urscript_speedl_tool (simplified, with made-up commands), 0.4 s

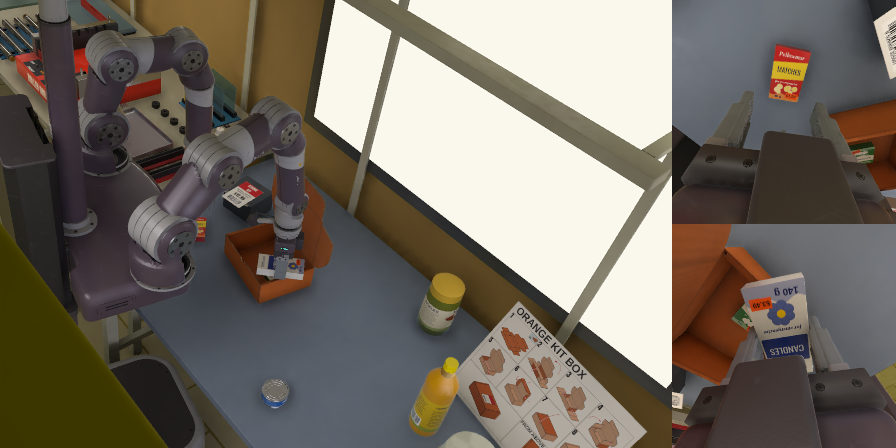R 77 1251 1242, 1 100 0, -1 0 -100, 55. L -170 1261 1430, 1 100 0, 100 -1 9, 71. Base. Camera 1358, 12 65 75, 98 -17 0

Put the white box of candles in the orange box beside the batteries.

right: speedl(in_tool([-0.068, -0.143, -0.001, 0.00, 0.01, -0.70]), a=5)
right: rq_move(117)
left: speedl(in_tool([0.001, 0.000, 0.000, 0.00, 0.00, 0.00]), a=5)
left: rq_move(62)
set_base([0.000, 0.000, 0.000])
